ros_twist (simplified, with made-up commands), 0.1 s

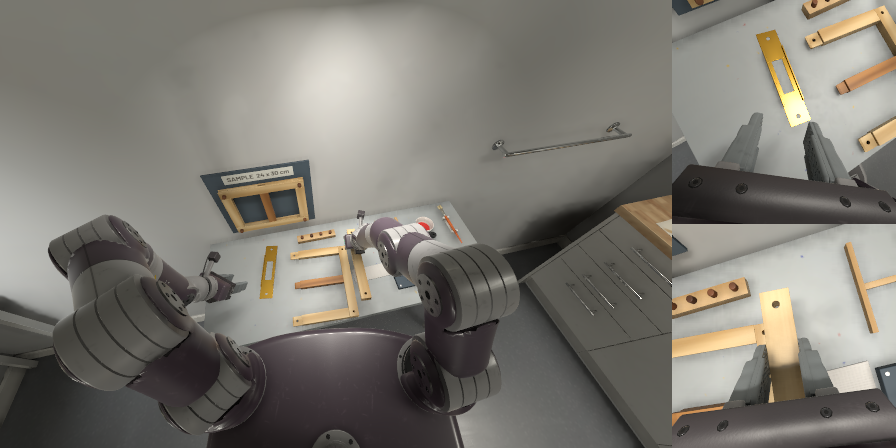R 523 -102 120, 45 4 -89, 8 -100 0, 34. L 368 308 164, 46 -27 -84, -50 -87 1, 48. Base. Camera 16 -2 940, 59 -3 -80, -6 -100 0

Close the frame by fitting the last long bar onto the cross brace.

right_twist: {linear: {x: 0.001, y: 0.234, z: -0.024}, angular: {x: 0.00, y: 0.00, z: 0.00}}
right_gripper: {position: 0.000}
left_twist: {linear: {x: 0.050, y: 0.223, z: 0.047}, angular: {x: 0.02, y: 0.02, z: 0.64}}
left_gripper: {position: 0.048}
cmd_vel: {linear: {x: 0.000, y: 0.000}, angular: {z: 0.00}}
